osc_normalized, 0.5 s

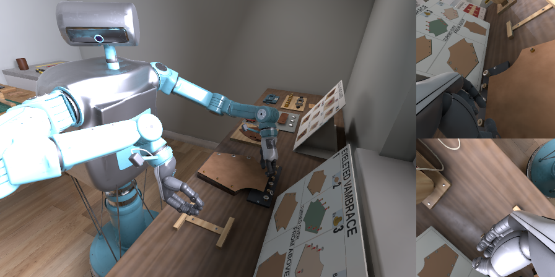R 527 -214 162, 94 0 -34, -34 0 -94, 12, tips 15 34 124, 21 60 125, 4 61 125. L 626 158 38, 0 0 -100, -52 85 0, 13, tips 17 -27 106, 17 -67 108, 6 -44 74. Base. Camera 717 -557 569, -37 79 -49, 90 43 1

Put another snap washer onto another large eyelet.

[0.000, 0.000, 0.000, 0.000, 0.000, 0.000, 0.76, 0.000, 0.000, 0.000, 0.000, 0.000, 0.000, 0.000, 0.000, 0.000, 0.186, -0.196, -0.079, 0.000, 0.004, -0.245, 0.72, 0.000, 0.000, 0.000, 0.000, 0.000, 0.000, 0.000, 0.000, 0.000, 0.000, 0.000, 0.000]
